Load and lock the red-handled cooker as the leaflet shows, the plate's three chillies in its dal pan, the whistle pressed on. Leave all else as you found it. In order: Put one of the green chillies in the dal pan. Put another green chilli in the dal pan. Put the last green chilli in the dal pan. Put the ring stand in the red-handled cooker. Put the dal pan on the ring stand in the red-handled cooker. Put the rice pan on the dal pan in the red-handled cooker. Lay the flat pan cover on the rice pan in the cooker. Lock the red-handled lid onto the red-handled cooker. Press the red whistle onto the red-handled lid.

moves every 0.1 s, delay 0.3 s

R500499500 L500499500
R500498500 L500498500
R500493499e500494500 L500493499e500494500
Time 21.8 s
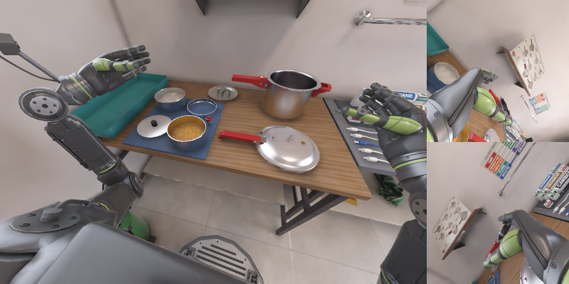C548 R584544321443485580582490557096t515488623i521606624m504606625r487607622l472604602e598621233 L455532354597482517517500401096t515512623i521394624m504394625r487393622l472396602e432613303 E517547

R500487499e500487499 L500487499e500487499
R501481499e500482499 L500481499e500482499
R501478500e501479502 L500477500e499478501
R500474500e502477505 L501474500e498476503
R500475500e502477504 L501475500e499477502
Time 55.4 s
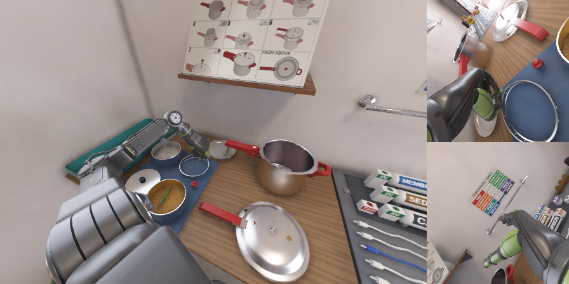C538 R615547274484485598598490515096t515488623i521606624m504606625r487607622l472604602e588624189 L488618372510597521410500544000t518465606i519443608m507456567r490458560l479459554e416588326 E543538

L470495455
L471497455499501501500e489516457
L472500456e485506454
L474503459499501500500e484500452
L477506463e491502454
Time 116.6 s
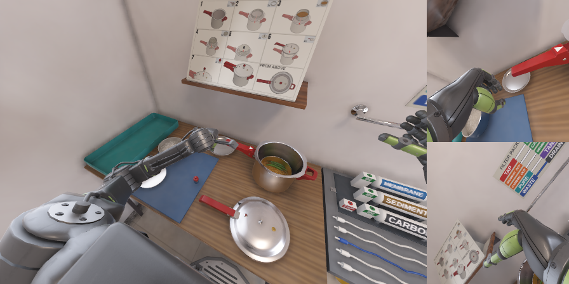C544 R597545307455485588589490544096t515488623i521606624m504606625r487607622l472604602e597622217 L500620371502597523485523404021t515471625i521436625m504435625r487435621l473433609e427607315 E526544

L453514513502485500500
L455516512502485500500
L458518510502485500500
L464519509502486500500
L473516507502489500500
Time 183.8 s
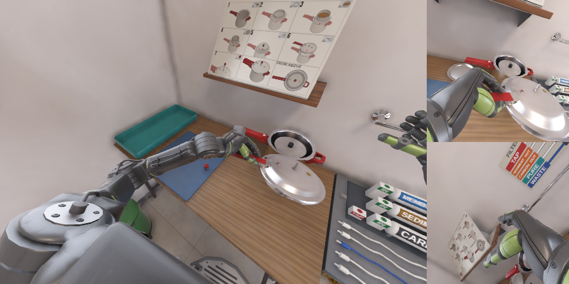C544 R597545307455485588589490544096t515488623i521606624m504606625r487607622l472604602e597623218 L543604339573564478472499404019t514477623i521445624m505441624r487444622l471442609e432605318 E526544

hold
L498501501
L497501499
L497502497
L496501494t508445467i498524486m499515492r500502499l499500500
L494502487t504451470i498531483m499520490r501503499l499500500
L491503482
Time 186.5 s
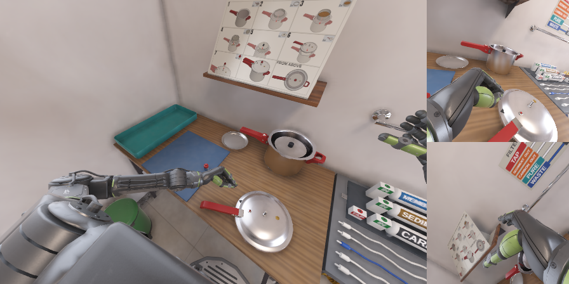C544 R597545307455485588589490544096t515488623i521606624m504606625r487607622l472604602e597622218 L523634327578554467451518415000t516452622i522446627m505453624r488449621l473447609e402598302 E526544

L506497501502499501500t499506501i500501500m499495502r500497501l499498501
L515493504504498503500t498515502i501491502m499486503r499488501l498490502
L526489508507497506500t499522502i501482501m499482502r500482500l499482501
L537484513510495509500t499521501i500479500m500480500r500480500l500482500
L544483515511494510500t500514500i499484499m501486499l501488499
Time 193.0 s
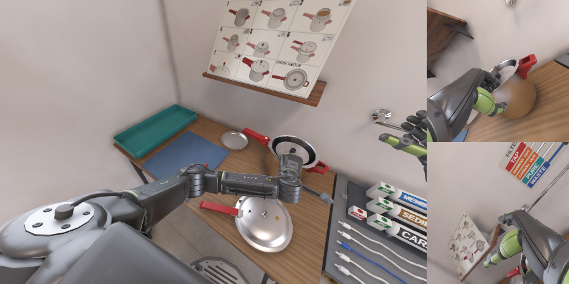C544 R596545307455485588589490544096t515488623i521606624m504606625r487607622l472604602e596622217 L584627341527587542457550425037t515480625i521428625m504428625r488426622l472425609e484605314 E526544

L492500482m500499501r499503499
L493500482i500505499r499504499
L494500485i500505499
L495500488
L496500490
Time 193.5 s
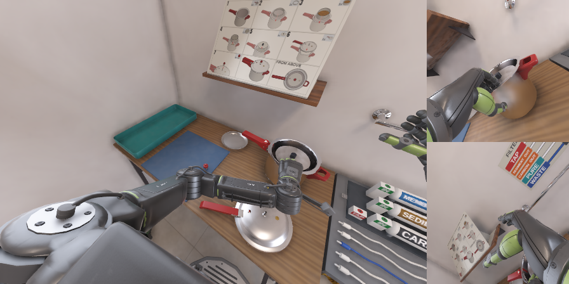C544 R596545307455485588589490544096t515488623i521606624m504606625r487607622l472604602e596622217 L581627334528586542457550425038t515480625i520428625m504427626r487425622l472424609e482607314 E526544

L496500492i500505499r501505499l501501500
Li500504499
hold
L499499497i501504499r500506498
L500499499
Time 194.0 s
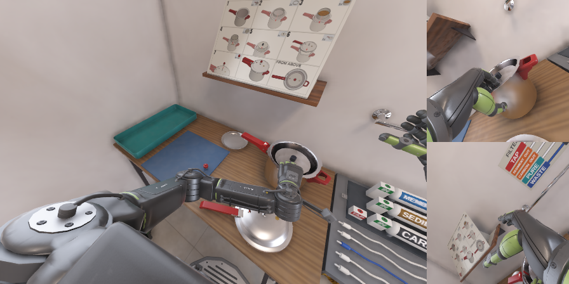C544 R596545307455485588589490544096t515488623i521606624m504606625r487607622l472604602e596622217 L579627331528586542457550425038t515480625i521428625m504427626r487425622l472424609e482609312 E526544

L501498501l500501501
L501497503
L501494503i500502500
L501490503i499500500
L500486502i500497501r500500501
L499484500i500496501r500497501l500499499e503492505
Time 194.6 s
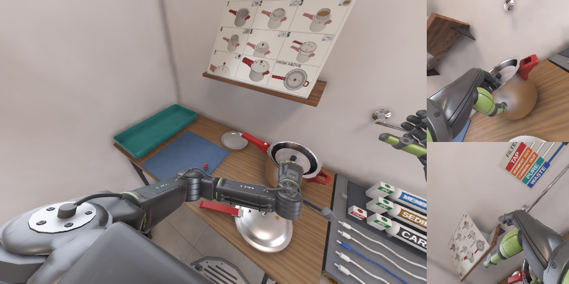C544 R596545307455485588589490544096t515488623i521606624m504606625r487607622l472604602e596622217 L580627332528587542457550425037t515480625i522430625m504427626r487428621l473425610e482609313 E526544

L498482497r500496501
L497481496
L497483495
L497487496
L498493498
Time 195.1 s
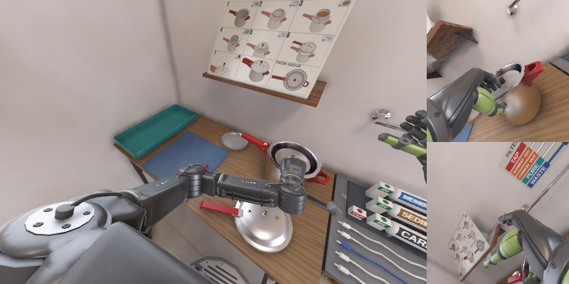C544 R596545307455485588589490544096t515488623i521606624m504606625r487607622l472604602e596623217 L581620332528587542457550425038t515480625i521428626m504427626r487428621l473425609e484606315 E526544

hold
hold
L489501497497500497500t500504500i500495500m500495500r500495500l500495500
L477503494494499495500t500507500i500493500m500493500r500492500l500494500
L465507491490499493500l500494500e467514502
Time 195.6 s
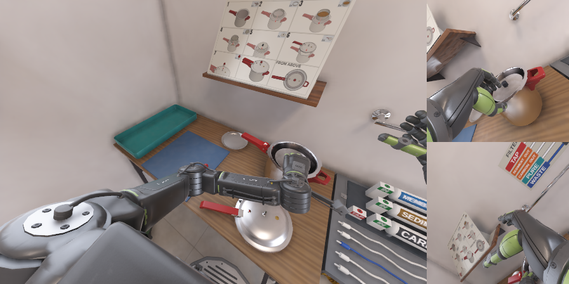C544 R596545307455485588589490544096t515488623i521606624m504606625r487607622l472604602e596623217 L580615331528587542457550425038t515480625i521427626m504427626r487427621l473424609e485605316 E526544

L457509489487499492500e457516500
L454512488486499491500e451517496
L454514488486499490500e447516492
L455517489486499490500e445512490
L457517490486499491500
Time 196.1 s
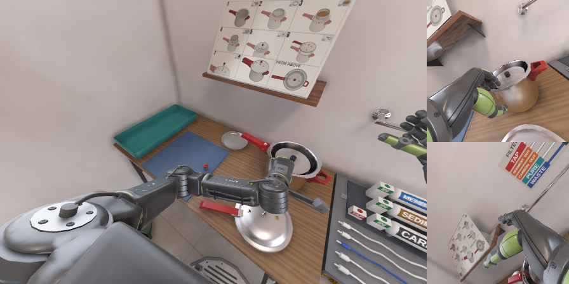C544 R596545307455485588589490544096t515488623i521606624m504606625r487607622l472604602e596622218 L567618327536589529462543418051t515486625i521421626m504420626r487419621l473418609e471611316 E526544

L457518489486499491500
L458519489486499490500
L459520489486499490500
L460520489486499491500e441484482
L463519488487499492500e447479483
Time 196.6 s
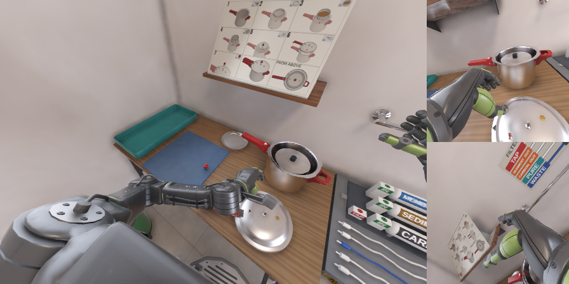C544 R597545307455485588589490544096t515488623i521606624m504606625r487607622l472604602e596622217 L544627320552585507470525408052t515487625i521420626m504420626r487419621l473417609e440616310 E526544

L468517488488499492500e456479483
L476514490490499493500e468483486
L484510493493499495500e479487491
L492505497e490493495
L497502499499500500500
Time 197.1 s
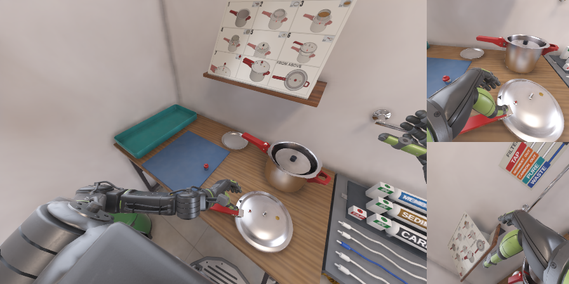C544 R597545307455485588589490544096t515488623i521606624m504606625r487607622l472604602e597622218 L524637314565575487475505403052t515487625i521420626m504420626r487419621l473417609e410608300 E526544

hold
hold
hold
hold
hold
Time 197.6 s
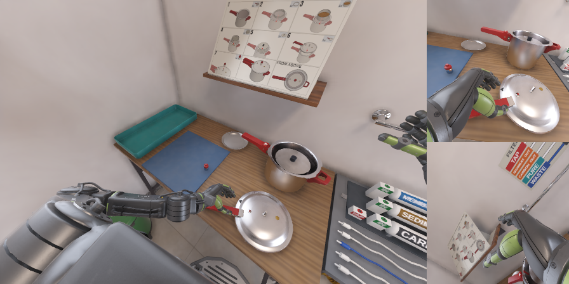C544 R597545307455485588589490544096t515488623i521606624m504606625r487607622l472604602e597623218 L520641312569571483476500403052t515487625i521420626m504420626r487419621l473417609e404605297 E526544

L501499499
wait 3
L500504498
L500510497t500497500i500501500m500501500r500504500l500504500
L500515496t501485498i499507499m500504499
L499519497t500496500i500503500
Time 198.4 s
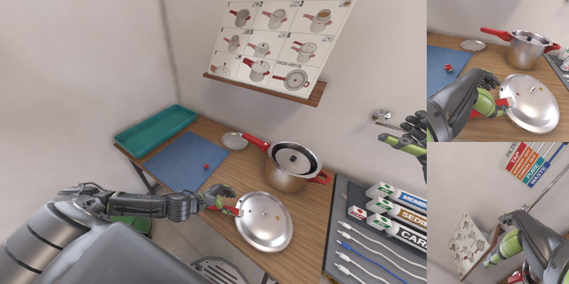C544 R597545307455485588589490544096t515488623i521606624m504606625r487607622l472604602e597623218 L520641312568571483476500403052t515487625i521420626m504420626r487419621l473417609e404605297 E526544

L500519498t501482497i500509499m500506499
L500518499t500505500i500499500m500501500
L499514500
L499510500t499501501i500504500m500504500r500505500l500506500
L500506500t499498500i500504500
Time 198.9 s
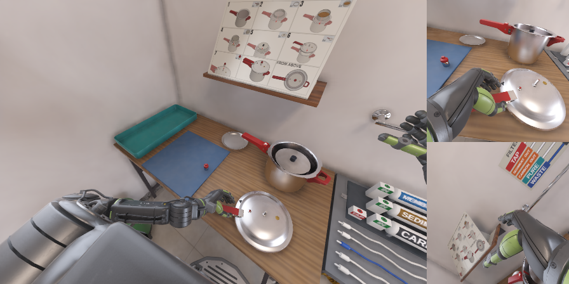C544 R597545307455485588589490544096t515488623i521606624m504606625r487607622l472604602e597623218 L520650311569571483476500403033t516474624i521427625m504425625r487423621l473421609e405608293 E526544

L500503499t500496500m500504500l500506500
L500501499t500496500i500504500m500504500r500504500l500505500
Lm500504500r500504500l500505500
Li500504500m500504500r500504500l500505500
Lt500501500i500504500m500504500r500504500l500505500
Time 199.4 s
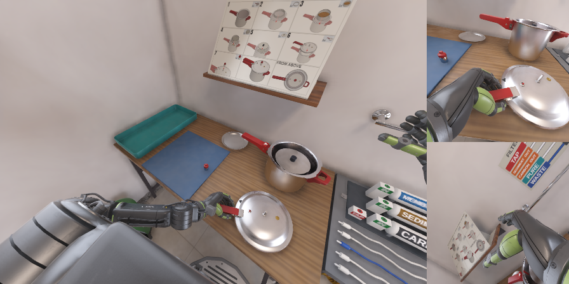C544 R597545307455485588589490544096t515488623i521606624m504606625r487607622l472604602e597623218 L520655311569571483476500403032t515476624i521430625m504429625r487427621l473428609e406610291 E526544

Li500499500m500504500r500504500l500505500
Lt500499500i500499500m500499500r500506500l500503500
Lt502477493i500511497m500504498
Lt505457480i499523492m500510496
Lt508447466i499531486m501516493
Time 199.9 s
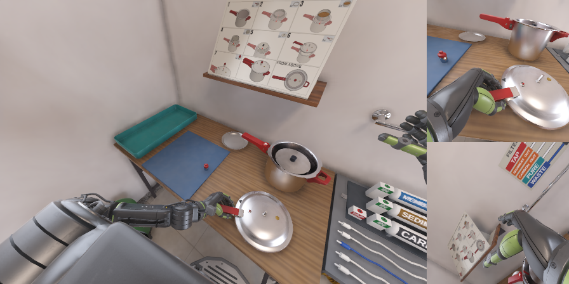C544 R597545307455485588589490544096t515488623i521606624m504606625r487607622l472604602e597623218 L520655311569571483476500403027t515475624i521433625m504434625r487434621l473435609e406610291 E526544

Lt508449468m501517493
Li499533485m501519492r500501500l500501500
L500499500500501500500
hold
hold
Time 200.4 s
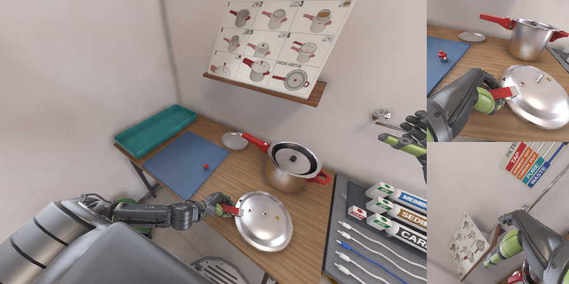C544 R597545307455485588589490544096t515488623i521606624m504606625r487607622l472604602e597623218 L520655311569571483476500403021t514469623i520433625m504432625r487438621l473436609e406610291 E526544

L500497499
L499495499
L500492499
L500489500500500499500
L500486500500500497500l500503500
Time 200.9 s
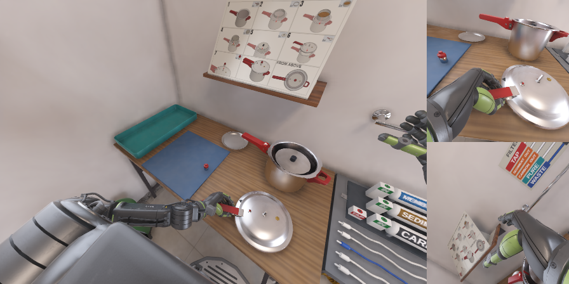C544 R597545307455485588589490544096t515488623i521606624m504606625r487607622l472604602e597623218 L520654311568571482475500403021t515469623i521433625m504432625r487439621l473437609e406610291 E526544

L499484500499500496500e495493505
L499482499499500495500e494492505
L499483500499500495500t508450467i499534484l500499500
L500486499499500495500
L500490499499500495500
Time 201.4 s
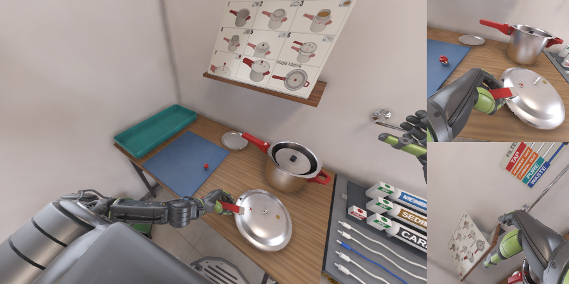C544 R597545307455485588589490544096t515488623i521606624m504606625r487607622l472604602e597622218 L520648311570569482475500403021t515469623i521433625m504433625r487439621l473439609e404607293 E526544

L500494499t508451468l500501500
hold
hold
hold
L500497499t506451468i500535483l499499500
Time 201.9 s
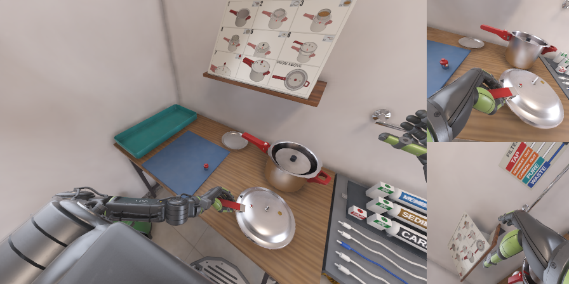C544 R597545307455485588589490544096t515488623i521606624m504606625r487607622l472604602e597622218 L520643311574565481475500403021t516469623i520433625m504433625r487439621l473438609e402605294 E526544

L500497499500500497500
hold
hold
L500501499500500499500
L500506499
L500511500500500500500t506451469l501501500
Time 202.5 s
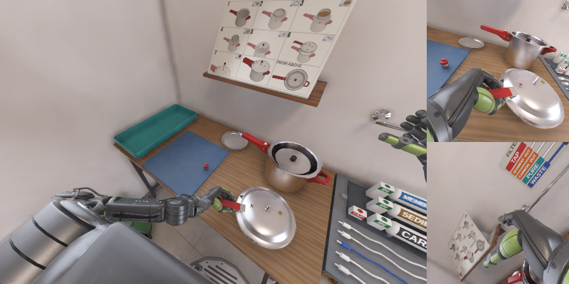C544 R597545307455485588589490544096t515488623i521606624m504606625r487607622l472604602e597622218 L520643311574564481475500403021t516469623i521433626m504433625r487439621l472438609e402605293 E526544

L500514500501500501500
L499513499501500502500
L500510498500500501500
L500508499500500501500
L500506499501500502500
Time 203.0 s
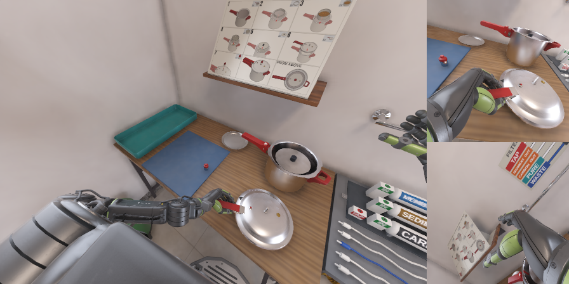C544 R597545307455485588589490544096t515488623i521606624m504606625r487607622l472604602e597622218 L520649311572566481475500403021t516469623i521433626m504433625r487439621l473438609e403607292 E526544

L500504499501500502500
L500502499500500502500
hold
L500500500500500501500t504461480i499527489m500515494
Lt501485496i499509498m500505499
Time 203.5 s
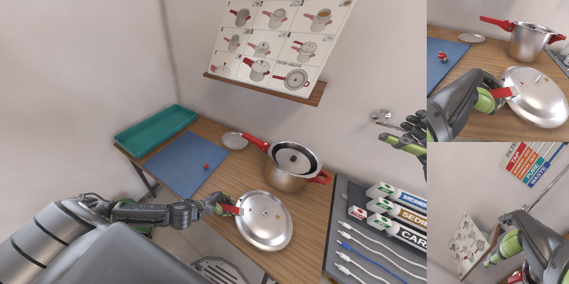C544 R597545307455485588589490544096t515488623i521606624m504606625r487607622l472604602e597622218 L520653311570569482475500403021t515469623i521433625m504433625r487439621l473439609e405609291 E526544

Lt500501500i499499500m500499500r500499500l500499500
Lt500503500i498496500m500497500r500496500l500496500
Lt500504499i500495500m500495500r500494500l500494500
L499498499t501508500i500493500m500493500r500491500l500489500
Li499497500m500496500
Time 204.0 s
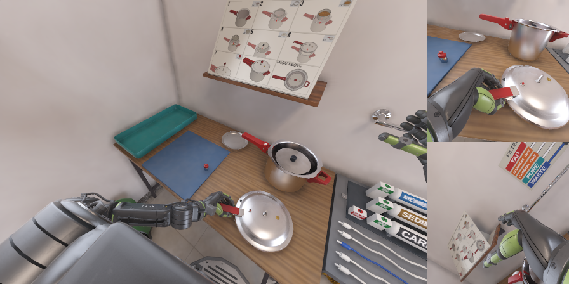C544 R597545307455485588589490544096t515488623i521606624m504606625r487607622l472604602e597622218 L520654311569571482475500403024t515471624i522433626m504432625r487438621l473439609e406610291 E526544

Lt500504501i499501500m500501500l499494500
Lt500500501
L500501500
Ll500499500
L500501499
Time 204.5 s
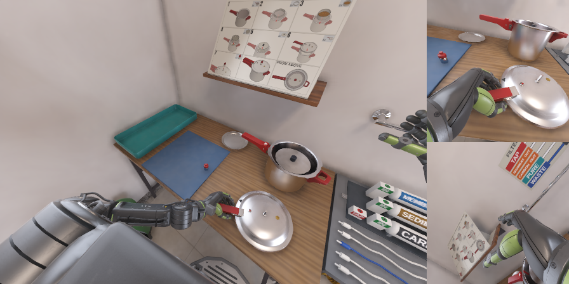C544 R597545307455485588589490544096t515488623i521606624m504606625r487607622l472604602e597622218 L520654311569571482475500403038t515479624i521427626m504426625r487429621l473427609e405610291 E526544

L500502499
L500502499
L499501500
L499501500
hold
